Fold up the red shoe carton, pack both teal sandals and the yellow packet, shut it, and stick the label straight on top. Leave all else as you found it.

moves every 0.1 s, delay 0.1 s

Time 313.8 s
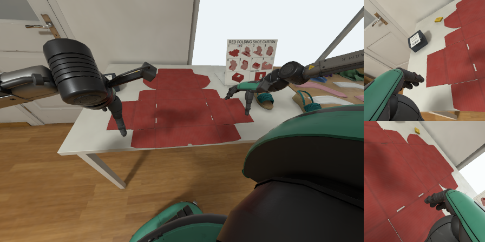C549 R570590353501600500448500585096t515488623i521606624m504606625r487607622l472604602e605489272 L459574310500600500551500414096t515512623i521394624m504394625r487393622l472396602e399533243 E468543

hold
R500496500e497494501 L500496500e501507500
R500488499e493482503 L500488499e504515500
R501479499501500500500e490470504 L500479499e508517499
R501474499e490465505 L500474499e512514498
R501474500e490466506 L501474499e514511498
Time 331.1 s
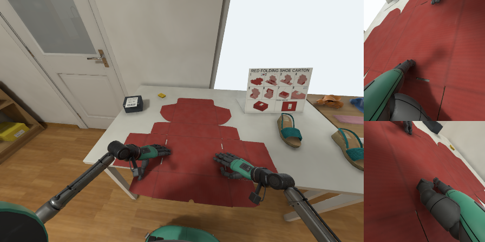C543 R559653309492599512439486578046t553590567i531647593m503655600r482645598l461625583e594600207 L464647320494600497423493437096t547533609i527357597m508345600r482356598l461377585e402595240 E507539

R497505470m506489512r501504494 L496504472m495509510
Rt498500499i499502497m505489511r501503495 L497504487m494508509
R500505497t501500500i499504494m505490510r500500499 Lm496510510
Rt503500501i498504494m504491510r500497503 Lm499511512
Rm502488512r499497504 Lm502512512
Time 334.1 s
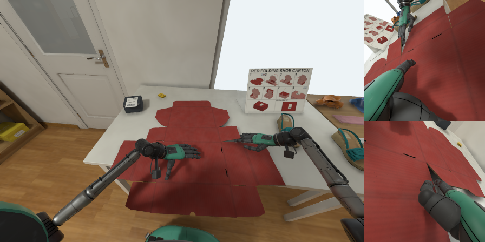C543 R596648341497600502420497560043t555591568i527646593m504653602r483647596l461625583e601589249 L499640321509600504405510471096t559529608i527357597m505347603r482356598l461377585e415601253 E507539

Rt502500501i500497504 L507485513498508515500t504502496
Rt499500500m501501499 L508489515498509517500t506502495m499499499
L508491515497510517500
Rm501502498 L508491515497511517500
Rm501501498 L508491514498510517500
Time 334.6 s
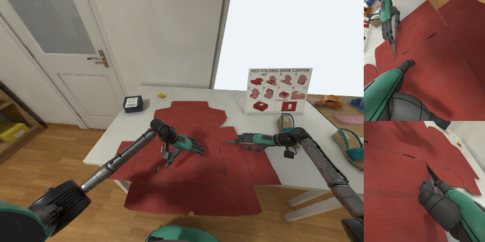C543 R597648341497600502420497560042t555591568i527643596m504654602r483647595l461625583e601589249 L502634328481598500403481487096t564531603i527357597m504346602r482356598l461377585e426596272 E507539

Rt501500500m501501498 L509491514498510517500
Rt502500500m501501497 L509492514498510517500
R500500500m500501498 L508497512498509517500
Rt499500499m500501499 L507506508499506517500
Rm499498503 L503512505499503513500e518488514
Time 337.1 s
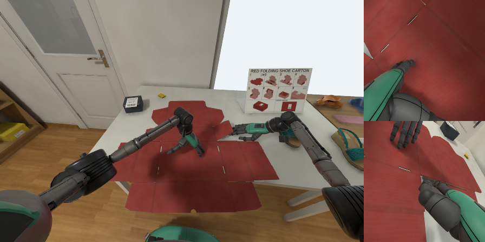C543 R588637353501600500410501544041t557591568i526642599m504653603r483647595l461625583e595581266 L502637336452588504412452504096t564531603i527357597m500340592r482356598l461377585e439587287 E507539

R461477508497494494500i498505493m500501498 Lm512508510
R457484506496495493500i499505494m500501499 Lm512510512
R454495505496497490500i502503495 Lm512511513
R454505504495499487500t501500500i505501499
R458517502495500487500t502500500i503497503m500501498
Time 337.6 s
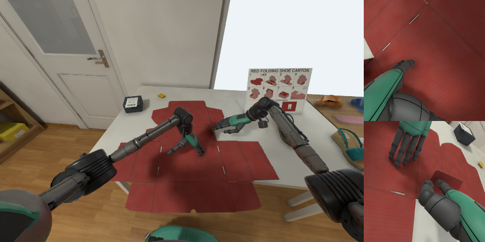C543 R567631356517598493409518537043t555591568i527647592m504653603r483647595l461625583e587580271 L502637336452588503412452502096t564531603i527357597m505340593r482356598l461377585e439587287 E507539

R465524502496500489500i501497504
R491509500499500497500t499500500i499497504m500502497 Lm509511513
R521483499502499506500m500503498 Lm508511513
R546471496504500511500i499499501m500500501 Lm507511513
R555476492505500512500 Lm506511513
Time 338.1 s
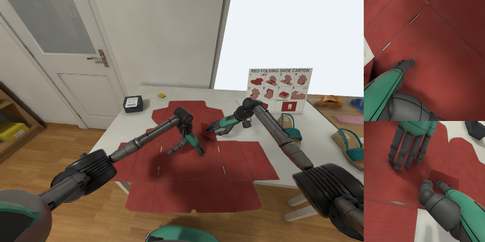C543 R567630356518598493409520536043t555591568i527644597m504656600r483647595l461625583e588580271 L502637336452588503412452502096t564531603i527357597m505340593r482356598l461377585e439587287 E507539

R554481484504500510500t501500500 Lm505511513
R550481475502500507500t502500501 Lm504510512
R547478470501500505500 Lm504510512
R546478470501500504500t499499499
R533485479501500503500 Lm505509511
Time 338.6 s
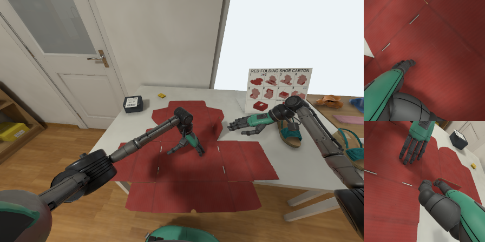C543 R591620344506600498407506537042t556591569i527643597m504654602r483647595l461625583e603580258 L502637336452588503412452503096t564531603i527357597m504340593r482356598l461377585e439587287 E507539

R515494490
Lm507509511
Rt501501501 Lm508508510
Rt502501501 Lm509508510
Lm509508510
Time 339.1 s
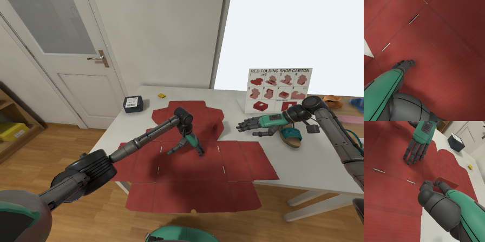C543 R595618341505600498407505537042t556591568i527643597m504654602r483647595l461625583e605580256 L502637336452588503412452503096t564531603i527357597m504340593r482356598l461377585e439587287 E507539

Rt499500500
R501500501
hold
hold
Rt501500500 Lm508509511
Rt502500500
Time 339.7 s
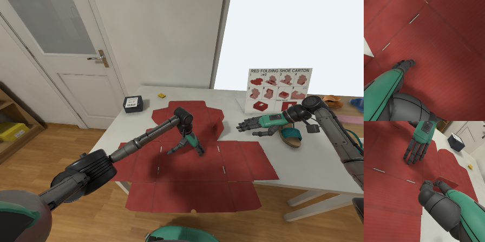C543 R595618341505600498407505537042t555591568i527643597m504654602r483647595l461625583e605580256 L502637336452588503412452502096t564531603i527357597m505340592r482356598l461377585e439587287 E507539

hold
R500507494500500501500t499500500
R499524480501501504500 Lm507509511
R499539468502502506500e509518460
R499546462503502508500
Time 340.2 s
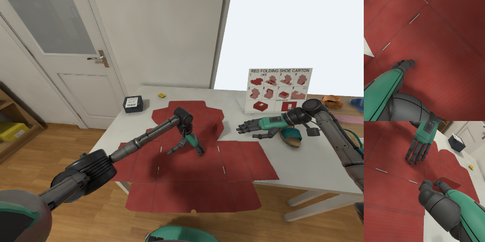C543 R595624336502600499407502538042t555591568i527643597m504654602r483647595l461625583e607584247 L502637336452588503412452502096t564531603i527357597m505340592r482356598l461377585e439587287 E507539

R499546463503502508500t501500500 L498507496m506509511
R499546467503502507500t502500500 L500505496
R499543475502501505500 L502502496
R499538487t499500500 L505499497m506507509
R499531496 L506497497
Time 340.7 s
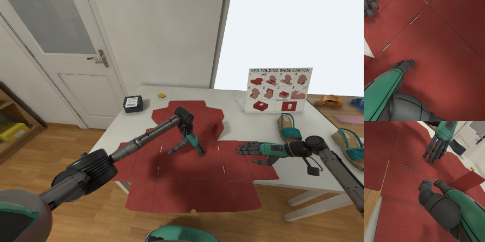C543 R594644321491600504409490540042t557591568i527643597m504654602r483647595l461625583e606590233 L503636336451587503413451502096t564531603i527357597m504342595r482356598l461377585e439587288 E507539

R499522500 L504499498m506504506
R499514497500501500500 L502501497499502504500m505504506
R498508490500503499500t501500500m500497503 L500502496499504503500m502504506
R497506483499504499500t502500500i500499502m500495505r499502498 L500503494499505502500m501507507
R497505479498505498500i501497504m502493508r499504494 L500504494499506502500m501503503
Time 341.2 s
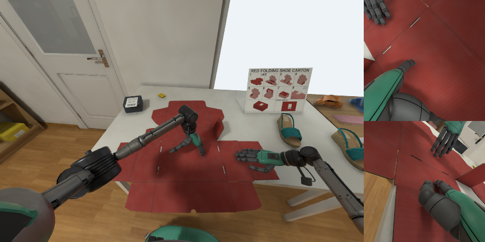C543 R593654319489599506410487542045t555591568i526645595m502657597r482648595l461625583e604593229 L505634335449586504414449505096t564531603i527357597m505346602r482356598l461377585e442586289 E507539

R497504478498505498500t499500499i502495506m504489512 L500504494499506503500m501500499
R498504478498504498500t498500500i503493509m506490512r500499501 L499503493499506503500m503501500
R498504478498504498500i503491510m508490511r501495506 L500503493499506503500m506501500
R497505477498504497500i503492509m509491510r501495507 L500503494499506502500m507503502
R498506480498503497500t501500500i503496504m508491510 L501503495499505502500m507503504
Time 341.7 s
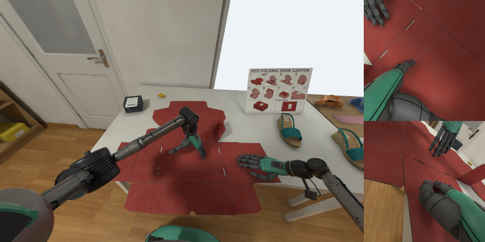C543 R592653309489599507415486551043t555591568i527643598m506655599r482647595l461625583e606592215 L505634333449586509415448513096t564531603i527357597m504346600r482356598l461377585e441586288 E507539

R499506486t503500501i504500499m505491510 L500503496m506504506
Rt502500500i504504494m501491510r500499501 Lm503504506
Rt499499500i502503495m497489512r500500499 Lm500504506
Ri499502497m494488512r500501498 Lm497505506
R500504497i497498502m492488512r500499500 L499503499m495505505
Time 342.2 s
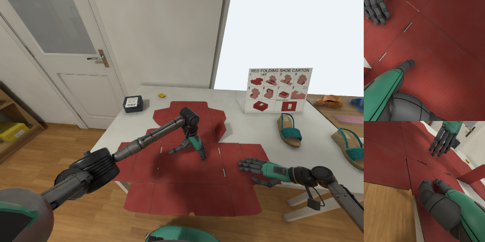C543 R591654306489599508416486553045t556591568i530646593m506656599r482646596l461625583e605592212 L505634332450586510415449515096t564531603i527357597m507346602r482356598l461377585e441587288 E507539

R503488492496499498500i497497504m492488512r500498502 L499498500500499502500m494501501
R507469485494500500500t501501500m495488512 L498492502500495503500m494498496
R515464476490500504500t502501500m500490510 L498491504500489502500m495497495
R521472468486500508500m505503498 L498495503500485501500m501499497
R526481462483500511500t499500500m505508493 L496502502500486501500m504501501
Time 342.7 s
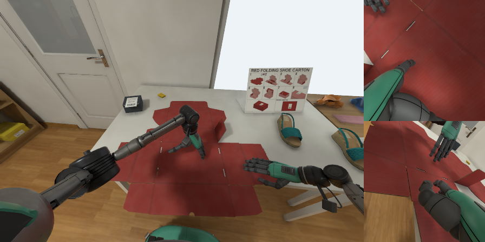C543 R594643297485599500416488553037t556591568i527643596m499644611r482644597l461625583e611585206 L504632333448585505415448507096t564531603i527357597m499345599r482356598l461377585e441586288 E507539

R527484461482500512500m504508492 L494506502500489501500
R524489462483500513500m502505495 L493509502500494500500m503501502
R518495461483501514500m501502497 L492511501
R511504460484502514500t501500500 L491512500
R505513460484503514500t502500500 L490515499m499503504
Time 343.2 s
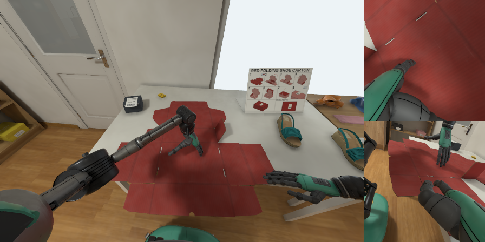C543 R605638277464589473420485558042t555591568i527643596m504653603r482644597l461625583e614581204 L502635334448586498414448496096t564531603i527357597m505345599r482356598l461377585e439588287 E507539

R501520461485503514500 L492514499m498504506
R499524463485504514500t499500500 Lm497504506
R493532470486503515500 Lm497507509
R487542479488503515500 Lm496511513
R479548488490501514500 Lm496511513
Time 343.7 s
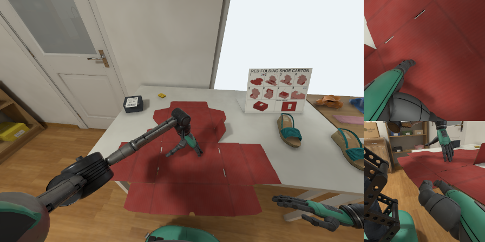C543 R603649259441568457428481567042t555591568i527643596m504653602r482644597l461625583e609587206 L500637334452588499412452496096t564531603i527357597m505341595r482356598l461377585e436589286 E507539

R472549495492501513500t501500500 Lm496511513
R461538501496500512500t502500500 Lm496511512
R452525503499500511500 Lm497511512
R446514504502499509500t499500499 L496509500m497511512
R444509505503500508500
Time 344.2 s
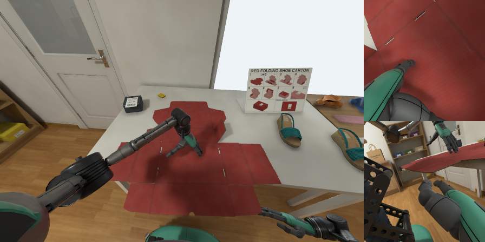C543 R584667256427549453435471570042t557591568i527643596m504653602r482644597l461625583e597599217 L500636334453588499412453496096t564531603i527357597m504343597r482356598l461377585e436589286 E507539

R443507506504500509500e478512492
R443506506504501509500e478511496
R443506507504501509500t501500501e475512499 Lm498511512
R444505506504501509500t502500501e473512500
R452494504502500506500
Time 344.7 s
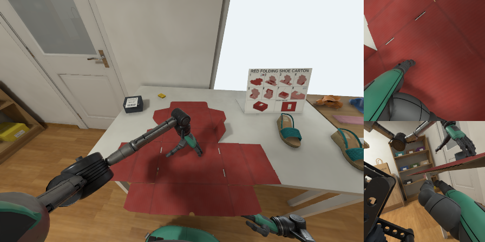C543 R555671259420541456440457568042t555591568i527643596m504653602r482644597l461625583e585605215 L500637334453588499412453496096t564531603i527357597m504343597r482356598l461377585e436589286 E507539

R464478502499500502500t499500500
R478462501496501498500
R487453501494502495500 Lm497511512
R490448502492502493500
R488448504491502492500t501500500i503501499 Lm496511512
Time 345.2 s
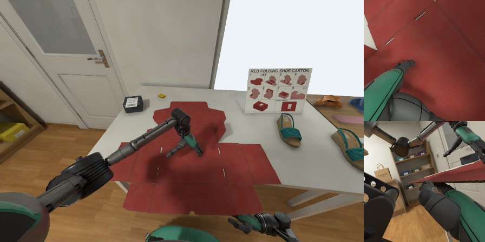C543 R540656260421540454440461570041t555591568i524642598m504653602r482644597l461625583e585601198 L500637334453588499412453496096t564531603i527357597m505343597r482356598l461377585e436589286 E507539

R491463505493501494500t503500500i506501499
R496483504t502500500i508501499 Lm496510511
Rt499499500i509502498
R500499502i508504495 Lm496509511
Ri505506491 Lm496509510
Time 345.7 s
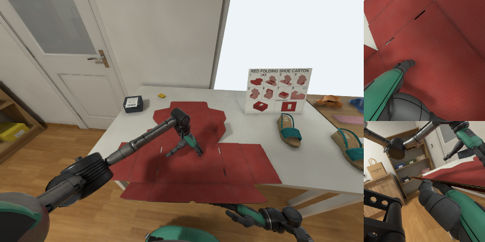C543 R537644260423542452439472574041t556591568i529641600m504653602r482644597l461625583e588598193 L500637334454589499412454496096t564531603i527357597m504343596r482356598l461377585e436589286 E507539

Ri502504495
R501497503501501500500t501501500i498504494 Lm496510512
R501482508499502495500t502501500i496504494 Lm496509511
R499464515496503489500i495504494
R499456523496503485500t499500500m501502499 Lm497511512
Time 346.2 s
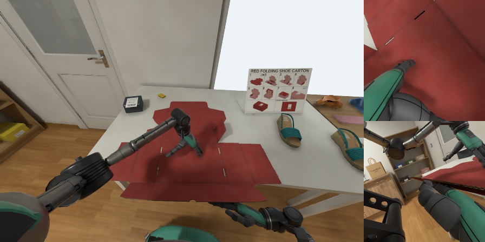C543 R537640262425545452438476575040t557591568i525642599m503652604r482644597l461625583e590596191 L500637334453588499412453496096t564531603i527357597m504342596r482356598l461377585e436589286 E507539

R500459528499503483500i500504495m504503498
R502468531502501482500i503504495m506506494r500501500
R503477533505499481500i504503496m506505493r502502499 L497509499498499508500m501511512
R505489531507497481500t501500500i502500499m504504494r503503497 Lm505511512
R505497529509496482500t502500501i501499502m499504494r502506493l498503496 L496509499m508510512
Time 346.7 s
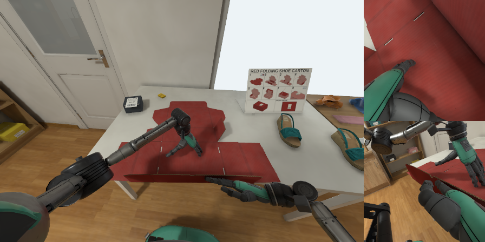C543 R538624275442566453434496575044t555591568i526646593m508654601r483643600l461622587e601593201 L500637334453588499412453495096t564531603i527357597m501343596r482356598l461377585e436589286 E507539

R506504526509494483500t502500500i500497503m496504494r501506492l497503496 Lm510509510
R506509525509493483500t499500500m496503496r498502497l495502496 Lm511509510
R507512523510492484500r496503496l495502496 Lm511510511
R507513523510492484500r497503496l494502496 Lm510509510
R507516522511491485500m499502498r499502497l493503495 Lm507508510
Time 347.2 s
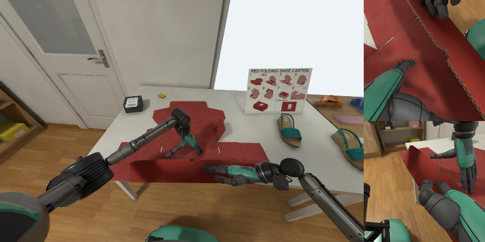C543 R541628286469586459426505567043t555591568i526643597m505655600r482647595l460622586e605593215 L500637335452588499412452494096t564531603i527357597m507342595r482356598l461377585e436589286 E507539

R507519522512490486500t501500500r500499501l495502495 Lm505508510
R507520522512489488500t502500500m500501499r501497503l497502496 Lm502508510
R507520522511489489500m500498502r501497504l497504495 Lm500511512
R506517517506492492500t499500499r499495506l496500500 Lm500511513
R503510509m500500499r496492509l496497505 Lm505511512
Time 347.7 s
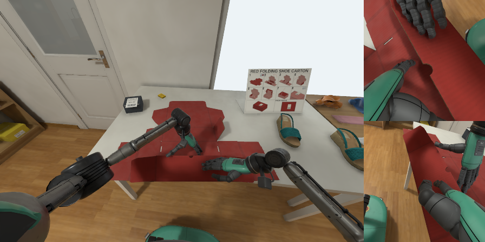C543 R545635297494597477416508554042t557591568i526643597m504654601r486647594l461625582e605593223 L500637335452588499413452493096t564531603i527357597m502342595r482356598l461377585e436589287 E507539

R499501497493504501500m500504495r490491509l494496505 Lm507510511
R497493487487509505500r490491509l494495505 Lm510510511
R497487481484511508500t501500501r490491508l494495505 Lm512508509
R499485478485508510500t502500501m500500499r490494505l496501498 Lm512507508
R503486478490500511500m500499501r494500499l500504496 Lm511505507
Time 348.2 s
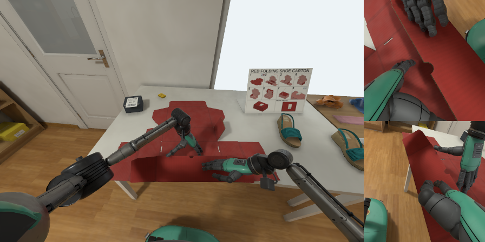C543 R544631291483593469421506561043t556591568i526643597m504657598r478638604l456618590e606592217 L500637335452588499412453494096t564531603i527357597m505341594r482356598l461377585e436589286 E507539

R507488481496490510500t499500500m500498503r502507493l505505496 Lt498500502m510504506
R510487491503485508500m500498503r507507494l508505495 Lm509505507
R512485502507484505500r507505496l509505494 Lt501501500m507511513
R514483514510486503500m500499500 Lt502502497m506511513
R515483524512487502500t501500500l499503495 Lt502503496m505511513
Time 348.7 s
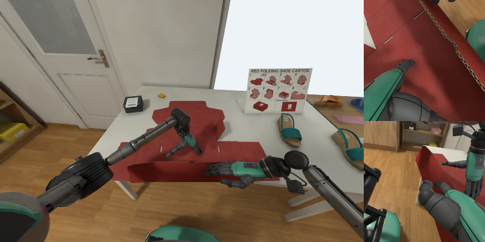C543 R547623286477591467411494545042t555592568i527643597m504654602r481645598l466626582e609589218 L500637335452588499412452493096t564526607i527357597m506341595r482356598l461377585e436589286 E507539

R516486536513490500500t502500501m500500499r500500499l494502497 Lm504511513
R515489543513493499500l494500500 Lm503511513
R510493532509496499500t499499500m500500501
R505497515l499498502
Rl500498502
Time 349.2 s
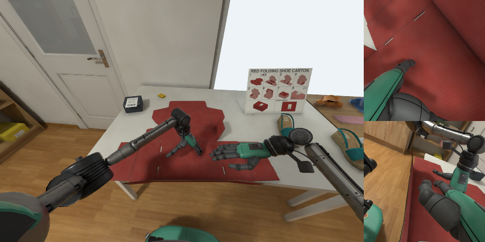C543 R554617303481596482406487530042t556591569i527643597m504654601r482645597l461627581e608590229 L500637335453588499412453494096t565530603i527357597m504342596r482356598l461377585e436589285 E507539

Rl501498503 Lm505511513
Rt501501500l501498502 Lm506511513
R500499510503499499500t510491510i496470523m500458522r505457525l509483517 Lm507511513
R501496531509497499500t512475526i494444529m500442523r505452525l511473522 Lm508511513
R501493548514495500500t498459541i495448523m500449515r504458517l509475519 Lm509511512
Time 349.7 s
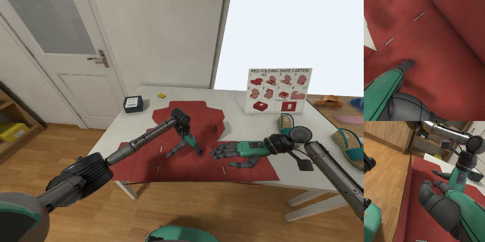C543 R554617304481597483405487529037t558590570i526638603m504645610r483636605l463621588e608590230 L500637335453588499412453494096t565530603i527357597m503342597r482356598l461377585e436589286 E507539

R501491556517493500500t469450543i498468507r501482503l504485509 Lm510510511
R501492556518493499500t449456531i500485501m500491500r501488500 Lm510509510
R502492555518493499500i500488500m500490500r500489500l501496502 Lm510511512
R502492555518494500500i500488500m500488500r500489500l501494503 Lm509511512
R502492555518494500500i500489500m499488500r500488500l501493503 Lm507511513
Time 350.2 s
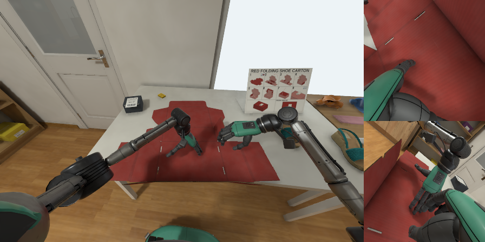C543 R555613334483598511403481513042t519526624i521578625m505589625r487587622l472594607e599588252 L500637335453588499412453493096t565530603i527357597m505342596r482356598l461377585e436589286 E507539

R501493555518493499500i500495500m499488500r500488500l501491501
R502493555518493499500i500497500m500488500r500488500l501489500 Lm506511513
R502495554518494499500t500501500m500501500r500494500l500489499 Lm505508509
R501499551516495500500t500511498i500493499m500501500r500496500l500489500 Lm504505507
R500508543513496500500t499500500i500499500m500496500l500499500 Lm504505506
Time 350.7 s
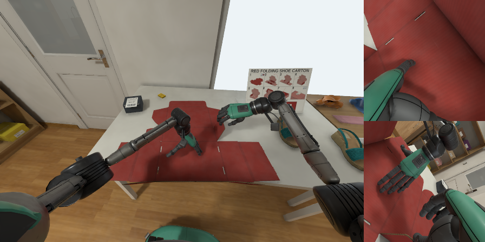C543 R556610362480591537402481495033t515525624i521570625m504576625r487571622l472577609e590581269 L500637335453588499412453493096t565530603i527357597m505342597r482356598l461377585e436589286 E507539

R499519529t500503499i500497499m500495499l500496500 Lm504507509
R499523515503499499500t500494501i500503500m500494500 Lm504509511
R499515506501500499500 Lm505511513
hold
Lm506511513
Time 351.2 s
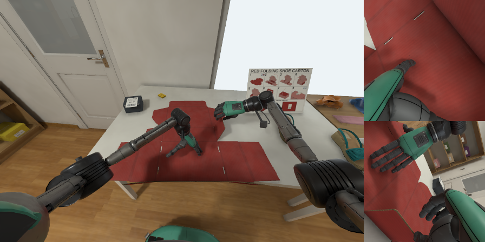C543 R555616373479587544402482490029t515525624i521569625m504570625r487570622l472572609e584578275 L500637335453588499412453494096t565530603i527357597m504342596r482356598l461377585e436589286 E507539

Lm506511513
Lm507511513
hold
R501501501 Lm508511513
R501501502 Lm508510512
Lm508509511
